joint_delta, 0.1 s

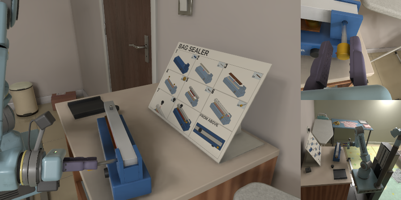R joints 57 29 -34 133 73 109 -35, 274 -410 100, 95 -25 -16, -16 -89 42, 26. Torso joints 414. Base. Camera 210 -789 398, 43 81 -40, 88 -48 -2

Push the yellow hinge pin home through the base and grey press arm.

R512475488506466497513540 B500500500
